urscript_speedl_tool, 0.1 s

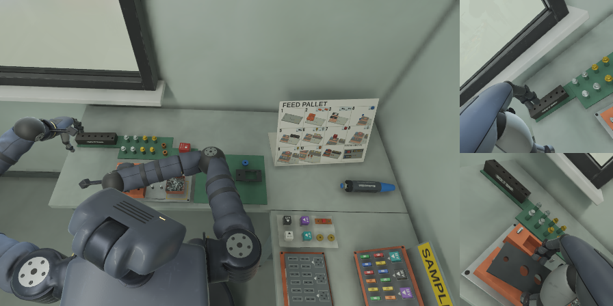R -351 976 490, -1 100 0, -11 0 99, 51, tips 15 14 124, 24 79 125, 7 80 125, -10 43 56, -22 42 51. L -523 835 587, -1 100 1, -1 1 -100, 69, tips 15 -5 124, 23 -88 126, 6 -89 126, -10 -40 66, -21 -39 60. Camera 1062, 4 84 55, 100 -5 0

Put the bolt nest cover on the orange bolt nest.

speedl(in_tool([0.036, -0.008, 0.033, -0.04, -0.06, 0.31]), a=5) # right
rq_move(158) # right
set_thumb([0.000, 0.000, 0.000]) # right
set_index([0.000, 0.000, 0.000]) # right
set_middle([0.000, 0.000, 0.000]) # right
set_ring([0.000, 0.000, 0.000]) # right
set_little([0.000, 0.000, 0.000]) # right
speedl(in_tool([0.000, 0.000, 0.000, 0.00, 0.00, 0.00]), a=5) # left
rq_move(72) # left
set_thumb([0.000, 0.000, 0.000]) # left
set_index([0.000, 0.000, 0.000]) # left
set_middle([0.000, 0.000, 0.000]) # left
set_ring([0.000, 0.000, 0.000]) # left
set_little([0.000, 0.000, 0.000]) # left
